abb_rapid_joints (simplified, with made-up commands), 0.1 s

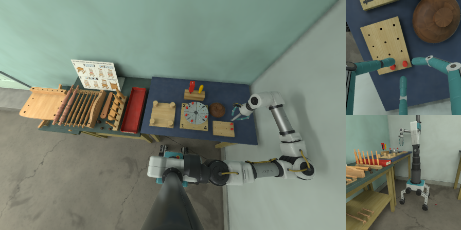R joints 97 86 -87 104 -88 98 -115, 416 -442 1002, 0 0 -100, 70 -71 0, 38, tips 0 -25 199, 22 13 200, -22 13 200. Torso joints 351. Base. Camera 63 -5 1850, 36 4 -93, 11 -99 -1
MoveAbsJ [96.9,85.5,-86.5,104.5,-87.7,98.0,-115.5], v10, fine, tool0;
g_MoveTo 38.4;
Set_thumb [0.0,-25.5,199.3];
Set_index [22.2,13.0,199.8];
Set_middle [-22.2,12.8,199.8];
Set_torso [350.5];
Set_base [0.0,0.0,0.0];

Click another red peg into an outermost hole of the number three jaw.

MoveAbsJ [90.8,88.8,-89.9,101.8,-90.4,88.8,-122.0], v400, fine, tool0;
g_MoveTo 38.2;
Set_thumb [0.0,-25.7,200.0];
Set_index [22.3,12.9,199.8];
Set_middle [-22.3,12.7,199.8];
